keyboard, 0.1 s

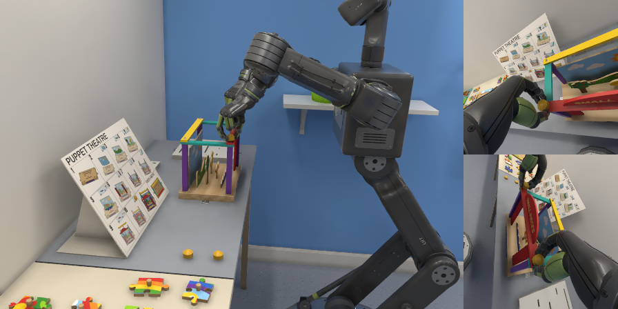R 35 384 1576, 0 100 0, -65 1 -76, 21, tips 14 30 124, 24 65 125, 6 66 125, -10 41 60, -21 40 55. L 8 384 1308, 0 100 0, 95 0 31, 19, tips 16 -31 124, 24 -65 125, 7 -65 125, -10 -43 56, -22 -42 51. Base. Camera 1413, 1 32 95, 100 -2 0

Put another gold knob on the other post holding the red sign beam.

R> a1 e9 x15 thumb 1 2 -1 L> s1 e10 x15 index 0 -1 1
